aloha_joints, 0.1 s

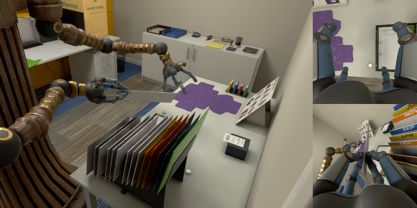R joints 27 75 -114 138 -18 -73 -85, 543 172 381, 73 66 -19, -20 -7 -98, 3, tips 0 -11 179, 12 1 178, 2 11 178, -10 -1 177. L joints 85 63 -82 99 59 -68 131, 722 610 237, 54 0 -84, 44 -86 28, 195, tips 0 110 179, 110 0 179, 0 -110 179, -110 0 179. Torso joints 399. Base. Camera 988 -654 896, -27 81 -53, 93 35 6
[1.485, 1.104, -1.440, 1.723, 1.022, -1.191, 2.287, 1.00, 0.000, 0.110, 0.179, 0.110, 0.000, 0.179, 0.000, -0.110, 0.179, -0.110, 0.000, 0.179, 0.475, 1.305, -1.990, 2.417, -0.308, -1.270, -1.487, 0.01, 0.000, -0.011, 0.179, 0.012, 0.001, 0.178, 0.002, 0.011, 0.178, -0.010, -0.001, 0.177, 0.399, 0.000, 0.000, 0.000]

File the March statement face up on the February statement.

[1.485, 1.103, -1.440, 1.723, 1.022, -1.190, 2.287, 1.00, 0.000, 0.110, 0.179, 0.110, 0.000, 0.179, 0.000, -0.110, 0.179, -0.110, 0.000, 0.179, 0.364, 1.136, -1.984, 2.302, -0.437, -1.408, -1.426, 0.00, 0.001, 0.013, 0.161, -0.022, -0.006, 0.152, -0.003, -0.020, 0.155, 0.021, 0.003, 0.153, 0.400, 0.000, 0.000, 0.000]
